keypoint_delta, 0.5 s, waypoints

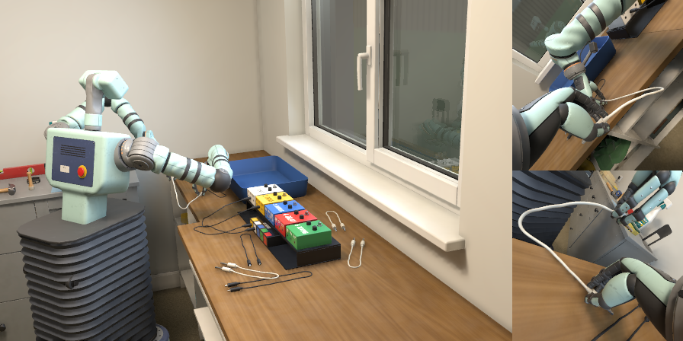R -290 791 2339, 0 100 0, -94 0 34, 7, tips 13 27 105, 21 45 106, 5 48 106. L -401 704 2308, -1 100 -1, -98 -1 -20, 7, tips 13 -28 104, 21 -45 105, 6 -49 105. Base. Camera 804, -2 29 96, 100 5 0

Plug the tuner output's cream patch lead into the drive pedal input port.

R500445500493500503506500498t502525491i497489496m499489495 L500481501506500502493500500t502482493i498508497m499509496 B500500500
